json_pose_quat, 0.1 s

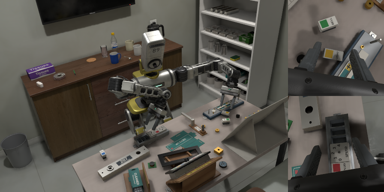R 373 -174 102, 14 -59 -80, -97 -23 -1, 61. L 406 345 81, 32 -48 -82, -83 -55 1, 56. Base. Camera 1563 -636 1084, -80 30 -52, 39 91 -9
{"right": {"position": [0.373, -0.174, 0.102], "rotation": [0.195, 0.741, -0.590, 0.252], "gripper": 0.061}, "left": {"position": [0.406, 0.345, 0.081], "rotation": [0.145, 0.841, -0.449, 0.265], "gripper": 0.056}, "base": [0.000, 0.000, 0.000]}

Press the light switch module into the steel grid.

{"right": {"position": [0.372, -0.203, 0.139], "rotation": [0.178, 0.779, -0.541, 0.265]}, "left": {"position": [0.406, 0.345, 0.060]}}
